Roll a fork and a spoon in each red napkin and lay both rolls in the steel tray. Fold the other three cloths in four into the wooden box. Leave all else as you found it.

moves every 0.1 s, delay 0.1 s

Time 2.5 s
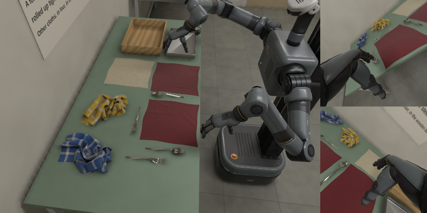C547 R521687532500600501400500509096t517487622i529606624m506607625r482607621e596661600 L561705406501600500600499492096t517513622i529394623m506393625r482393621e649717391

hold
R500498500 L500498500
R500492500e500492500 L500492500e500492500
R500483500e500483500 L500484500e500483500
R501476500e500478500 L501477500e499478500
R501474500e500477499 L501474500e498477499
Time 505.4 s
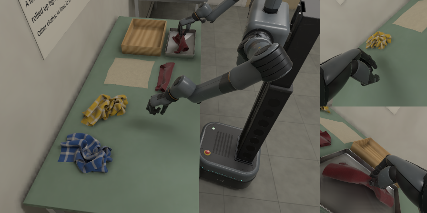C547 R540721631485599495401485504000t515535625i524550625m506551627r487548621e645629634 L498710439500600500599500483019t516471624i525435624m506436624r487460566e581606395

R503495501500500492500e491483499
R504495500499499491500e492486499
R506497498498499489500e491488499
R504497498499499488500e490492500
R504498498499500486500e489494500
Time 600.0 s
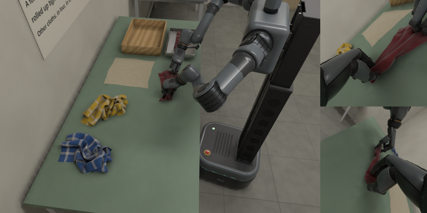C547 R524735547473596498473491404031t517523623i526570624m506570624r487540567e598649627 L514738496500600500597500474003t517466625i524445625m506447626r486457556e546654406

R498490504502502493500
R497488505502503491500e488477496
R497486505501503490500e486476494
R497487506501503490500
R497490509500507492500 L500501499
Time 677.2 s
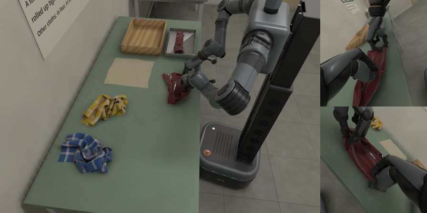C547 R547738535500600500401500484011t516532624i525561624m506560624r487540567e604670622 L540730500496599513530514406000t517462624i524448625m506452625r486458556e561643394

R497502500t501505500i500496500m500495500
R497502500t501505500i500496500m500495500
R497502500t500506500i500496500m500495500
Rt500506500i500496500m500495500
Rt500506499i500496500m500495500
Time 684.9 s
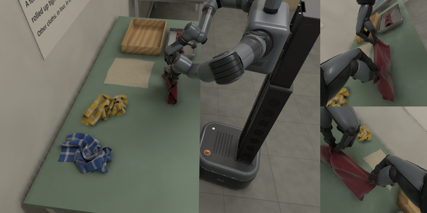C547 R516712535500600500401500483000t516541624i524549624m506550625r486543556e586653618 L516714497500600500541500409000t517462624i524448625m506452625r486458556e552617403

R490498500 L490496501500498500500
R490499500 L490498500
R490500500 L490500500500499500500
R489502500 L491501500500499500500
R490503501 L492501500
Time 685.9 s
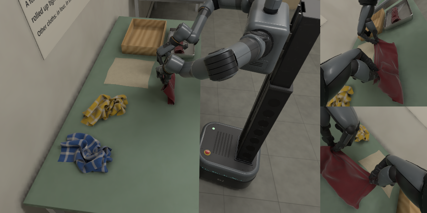C547 R505714535500600500401500483000t516541624i524549624m506550625r486543556e581654614 L507714497500600500545500411000t517462624i524448625m506452625r486458556e548617406

R497501500 L498501500
hold
hold
hold
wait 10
R498500500 L499500500
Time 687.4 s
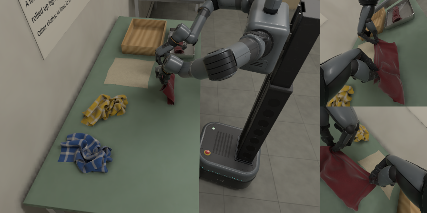C547 R504714535500600500401500483000t516541624i524549624m506550625r486543556e581654613 L506714497500600500546500411000t517462624i524448625m506452625r486458556e547617406

R496501501 L497502500500499500500
R493502501 L495504500
R490503501 L494505500500499500500
R489503501 L493504500500498501500
R490503501e494496495 L493505500
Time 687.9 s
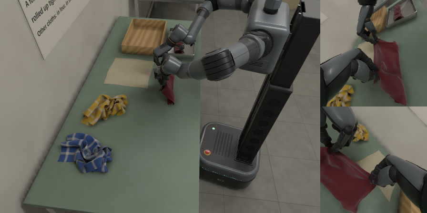C547 R500716536500600500401500483000t516541624i524549624m506550625r486543556e579655612 L503716497500600500548500412000t517462624i524448625m506452625r486458556e546618407

R490502501e495496496 L493505500500498500500
R490502501 L493505500
R491503501 L493505500500499500500
R491504501 L494505500500498500500
R492506501 L495506500
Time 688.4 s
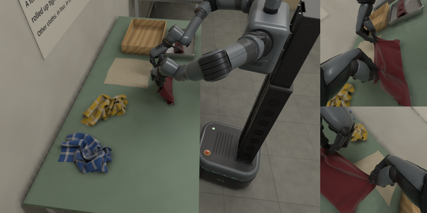C547 R494717536500600500401500483000t516541624i524549624m506550625r486543556e577654609 L500719497500600500550500414000t517462624i524448625m506452625r486458556e543620409

R493507500 L495507500500499500500
R494508500 L495507499500498500500
R494509501 L496507500
R494509501 L496507500500498500500
R494508500 L495507500
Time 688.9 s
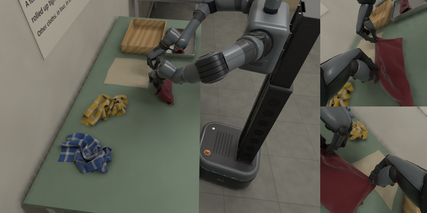C547 R491721536500600500401500483000t516541624i524549624m506550625r486543556e576656607 L497723497500600500552500415000t517462624i524448625m506452625r486458556e542623410

R494508500 L496507500500499501500
R494508501 L496507500500498501500
R496507501 L497506499
R497505501 L498504499
hold
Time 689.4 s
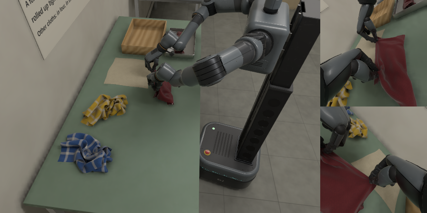C547 R488726537500600500401500483000t516541624i524549624m506550625r486543556e575658605 L495727497500600500555500416000t517462624i524448625m506452625r486458556e540626410

hold
R500500500 L500500500
hold
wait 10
R499502501 L500502500500499500500
R499505501 L500505500
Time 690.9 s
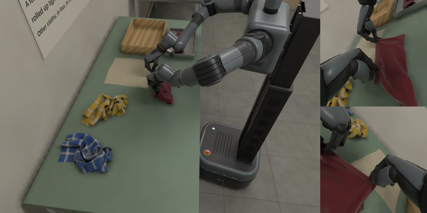C547 R488726537500600500401499483000t516541624i524549624m506550625r486543556e575659604 L495727497500600500555500416000t517462624i524448625m506452625r486458556e540627410

R498508500 L500508500500498500500
R498510500 L499510500
R498511500 L500511499500498500500
R499511500 L501511499
R501511500 L502511499
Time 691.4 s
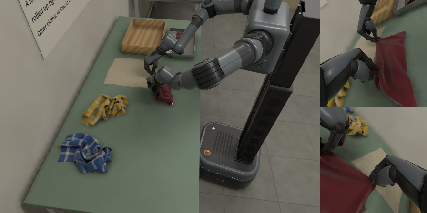C547 R487731537500600500401500483000t516541624i524549624m506550625r486543556e575662603 L495732497500600500557500418000t517462624i524448625m506452625r486458556e540632410

R501511500 L502510499
R501509500 L501508499
R501506500 L501506499
R501503500
hold
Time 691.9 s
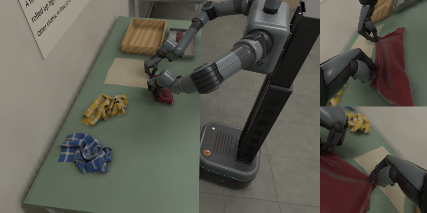C547 R487736537500600500401500483000t516541624i524549624m506550625r486543556e575664602 L496736496500600500558500418000t517462624i524448625m506452625r486458556e540635410

hold
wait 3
R500499500t503521491i500494497m500491494r500500501 L500499500t502480492i499509496m500508494r500500501
R500498501t501504497i501506500m500504498r500499505 Lt501496497i500497499m500494498r500501505
Rt500486500i501515501m500515499r500497507 L500499500t500510500i501489500m500483500r500501505
R500499500t500481500i502518500m500517499r500499505 L500498500t500515500i501485500m500481500r500502507
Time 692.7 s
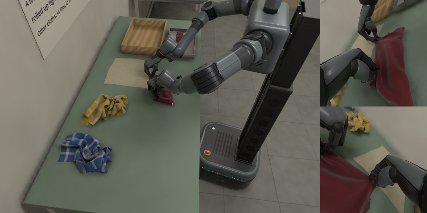C547 R487735537500600500401500483000t517540623i524556624m506556624r487541561e575664602 L496736496500600500558500418001t517462622i524444624m506444624r487459560e540635410

R500498499m500515500r500500506e498496500 Lt500515501i501486500r500501506
Rt500493499i501507500m500507500r500500504 Lt500507500i501493500m500494500
Rt500499500m500502501 L501499500r500500502
hold
L500499500
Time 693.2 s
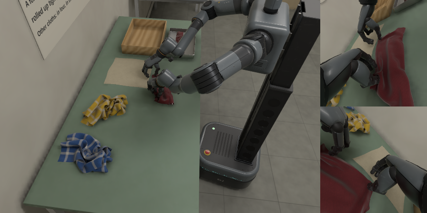C547 R487735537500600500401499483028t517525624i526569624m506570625r487540566e575663602 L496735496500600500557500418028t517475623i526431625m506431625r487460566e540634410

hold
R500499500
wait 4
R500499500
hold
hold
hold
R501495500t500497500i500502501m500502500 L500495500t500503500i500497500m500497500
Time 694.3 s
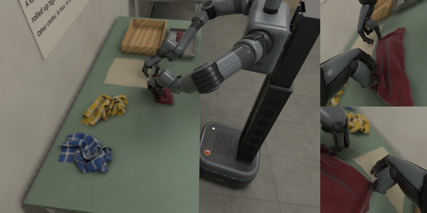C547 R487734537500600500401499483028t517525624i526569624m506570625r487540566e575663602 L496735496500600500558500418028t517476623i526431625m506431625r487460567e540634410

R501489500t500492500i501508501m500508500 L500489500t500509500i501492500m500492500
R501484500t500487500i501512500m500513500 L501484500t500511500i501490500m500490500
R502482501t500484500i501516500m500516500 L503481499t500508500
R505483501t500485500i501514500m500514500 L504483498500497500500
R507486501 L505487498500495500500
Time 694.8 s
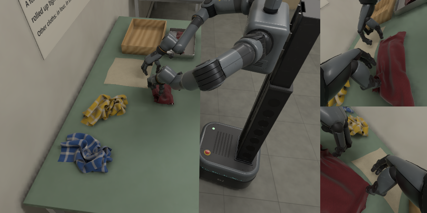C547 R488729537499600500401499483054t517512624i527582625m506583625r487540566e575660604 L496729496500600500558500418048t517485623i526421625m506421625r487460567e541630409

R510492501 L507492496500493500500
R512496501 L508495495500491500500
R514498501 L509497494500490499500
R514499501e506497508 L510498494500490500500
R514499502 L510499494500491500500
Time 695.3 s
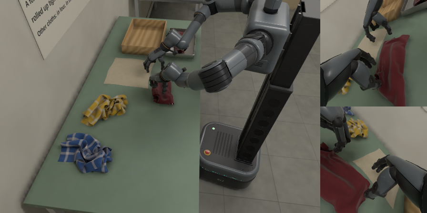C547 R494724537499600500401499483072t517502624i528591625m506591625r487540566e578658609 L500724493500600500570500429050t517487623i527420625m506420625r487460567e546629404

R515499502 L510500494500491500500
R515499502 L510500494500490500500
R514500501 L510499494500490500500
R514500501 L510498494500491500500
R515499501 L510499494500491500500
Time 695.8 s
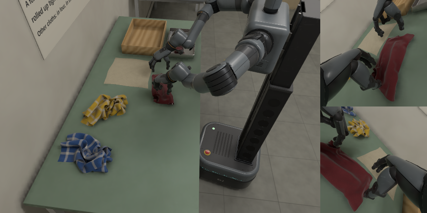C547 R502724538499600500401499483072t517502624i528591625m506591625r487540566e582659613 L506724490500600500582500443050t517487623i527420625m506420625r487460567e550629401

R515499502 L510499493500490500500
R514499502 L510499494500490500500e502497499
R511499501 L508499496500493500500
R508500501 L505499497500495500500
L503500498
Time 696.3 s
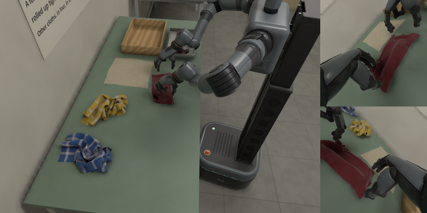C547 R509723539499600500401499483072t517502624i528591625m506591625r487540566e586659616 L510723487499600500590501456050t517487623i527420625m506420625r487460567e551628401

hold
hold
R500501498500501500500 L500502501500496500500t500502500i500498500m500498500
R501503497 L501504502500491500500i500497500m500497500
R501505496500501500500 L502506502500487500500t500502500
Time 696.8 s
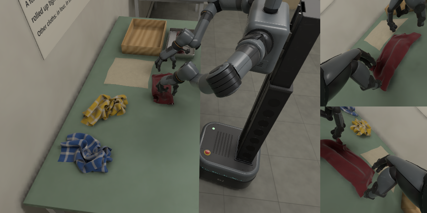C547 R510723539500600500401499484072t517502624i528591625m506591625r487540566e586659616 L511724487500600500592501460051t517487623i527420625m506420625r487460567e551629401

R501507494500501500500 L502507503500484500500m500499500
R501508493500502500500 L502508503500482500500
R501507494 L502509503500482500500
R501508495500501500500e496503495 L502510503499486499500
R501510497 L502510503499490500500
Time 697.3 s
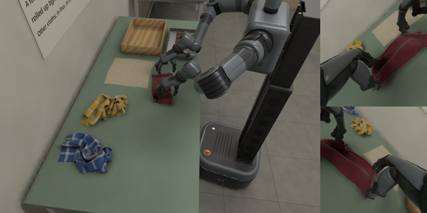C547 R510727536500600500401500487072t517502624i528591625m506591625r487540566e584662613 L512728488500600500600500491055t517489623i527418625m506417625r487460567e543637407

R500511498 L502511503500494500500
R500512499 L502512502
R501511500 L501511501
R500508500 L500508501
hold
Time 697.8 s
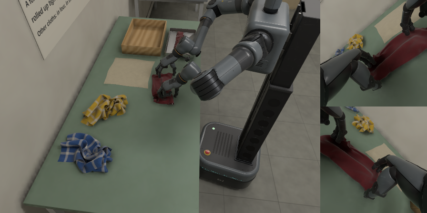C547 R510733535500600500401500487072t517502624i528591625m506591625r487540566e585665612 L513734489500600500600500499055t517489623i527418625m506417625r487460567e541642409

R500501500
L501500500
hold
hold
hold
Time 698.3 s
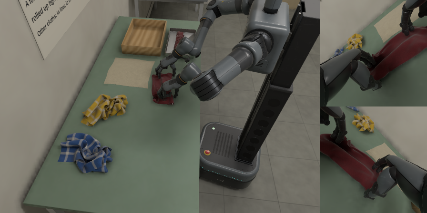C547 R510734535500600500401500487072t517502624i528591625m506591625r487540566e585666612 L513735490500600500600500499055t517489623i527418625m506417625r487460567e541642409

R500503500 L500503500e498499502
R501505500 L500505500
R501504500
L500501500
hold
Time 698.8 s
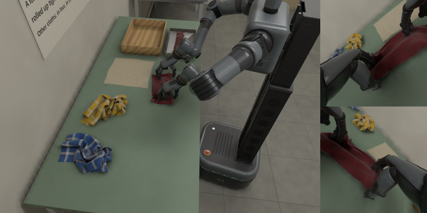C547 R510735535500600500401500487072t517502624i528591625m506591625r487540566e585666612 L513736490500600500600500499055t517489623i527418625m506417625r487460567e540643410

hold
R500503500 L500503500
R500505500 L500505500
R500504500 L500504500
hold
R500500500
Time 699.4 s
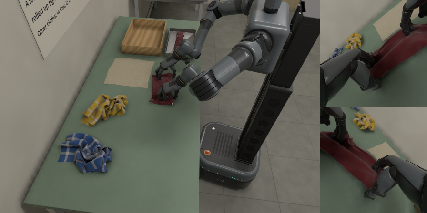C547 R510737535500600500401500487072t517502624i528591625m506591625r487540566e585667611 L513738490500600500600500499055t517489623i527418625m506417625r487460567e540644410

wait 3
R500500501t500504500i500497500m500495500 Lt500494500i500505500m500505500
hold
R500500502m500495500 L501500500i500505500m500505500
R500500502t500503500i500497500m500495500 Lt500496500i500505500m500505500
R501500502t500503500m500495500 Li500505500m500505500
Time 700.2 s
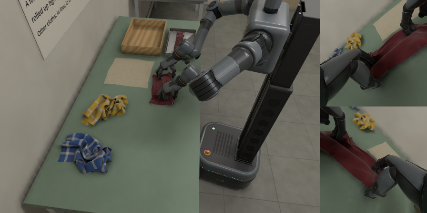C547 R510737535500600500401500487064t517506624i527588625m506586625r487540566e585667612 L513738490500600500600500499044t517483623i526423625m506423625r487460567e540644410

Rt500503500i500497500m500495500 L501500500t500497500i500505500m500505500
R500500502t500503500i500497500m500494500 Lt500497500i500505500m500505500
Rt500504500i500497500m500494500 Lt500496500i500505500m500505500
Ri500497500m500494500 Lt500496500i500505500m500505500
Rt500504500i500496500m500494500 L501501499t500496500i500505500m500505500
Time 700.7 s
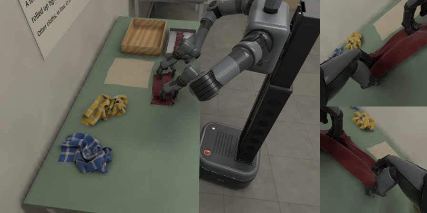C547 R510737536500600500401500487053t517511624i527583625m506577625r487540566e586667612 L513738490500600500600500499031t517479623i526431625m506431625r487460567e540644410

Rt500504500i500496500m500494500 Lt500496500i500505500m500505500
Rt500504500i500495500m500494500 Lt500496500i500505500m500505500
Rt500504500i500495500m500494500 Lt500496500i499505500m500505500
Rt500504500i499494500m500494500 Lt500495500i499506500m500505500
Rt500505499i499494499m500494499 Lt500495500i499506500m500506500
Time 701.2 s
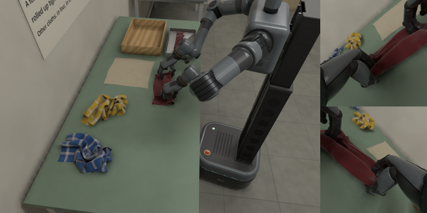C547 R510737536500600500401500487040t517516624i526576625m506568625r487540566e586667612 L513738489500600500600500499020t517474624i525438625m506438625r487460567e540644410

Rt500506499i499493499m500493499 Lt500494500i499507500m500506500
Rt500505500i499494500m500493499 Lt500494499i499508499m500506499
Rt500504500m500494499 Lt500494500i499508499m500506499
Rt500504500i500496500m500495500 Lt500495500i499507499m500506500
Rt500505500i499494500m500495500 Lt500495500i499506499m500505500
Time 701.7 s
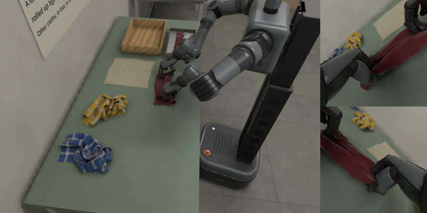C547 R510737536500600500401500487025t517522624i525567625m506559624r487540566e586667612 L513738489500600500600500499004t517468624i524447625m506447625r487460567e540644410

Rt500505500m500495500 Lt500493500m500506500
Rt500506500i499495500m500494499 Lt501494499m500502499
Rt500506500i499494500m500494500 Lt501489497i499506498m500505497r500500498
Rt500506500i499494500m500494500 Lt501487496i499507497m500506497r500500497
Rt500506500i499494500m500494500 Lr500500497
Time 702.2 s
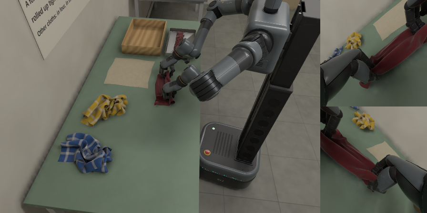C547 R510737536500600500401499487012t517528624i525559625m506553625r487540566e586667612 L513738489500600500600500499002t516468625i524449625m506449625r487460565e540644410

Rt500507500i499493500m500495499 Lr500500497
R500501501t500503499i499493499m500497498 Lr500500497
R500502501t501506499i499493498m500496498 Lr500500497
Rt501511498m500495498 Lr500500497
Rt501514497i500496499m500494498r500500497 Lr500499498
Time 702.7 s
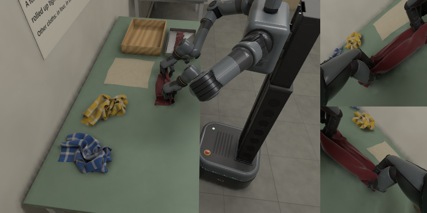C547 R510737536500600500401500487006t516528625i524551625m506550625r487540566e586667612 L513738489500600500600500499001t516467624i524449625m506450625r487460561e540644410

hold
Rr500500497 Lr500499499
Rm500494497r500500497 Lr500499499
Rr500500497
Rr500500497
